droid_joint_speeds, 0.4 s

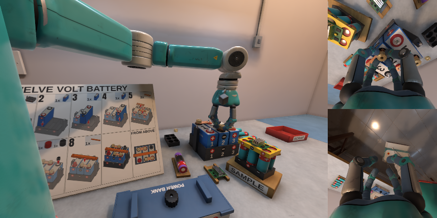R joints 99 98 -80 122 113 -92 -100, 350 -375 283, 0 0 -100, -82 58 0, 31, tips 0 -23 124, 22 0 123, 0 22 123, -22 0 123. L joints 83 43 -76 77 -89 85 -160, 545 186 122, 1 0 -100, -85 52 0, 21, tips 0 17 122, 18 0 123, 0 -17 123, -16 0 122. Torso joints 432. Base. Head 46 14. Camera 142 67 275, 67 70 -25, 72 -70 0

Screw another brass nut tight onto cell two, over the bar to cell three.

[0.02, 0.00, 0.01, -0.01, 0.02, -0.03, 0.00, 0.76, 0.000, 0.000, 0.000, 0.000, 0.000, 0.000, 0.000, 0.000, 0.000, 0.000, 0.000, 0.000, 0.05, 0.01, -0.04, 0.00, 0.06, -0.01, 1.62, 0.78, 0.000, 0.006, 0.001, 0.007, 0.000, 0.002, 0.000, -0.009, 0.001, -0.006, 0.000, 0.001, -0.010, 0.000, 0.000, 0.000, 0.00, 0.00]
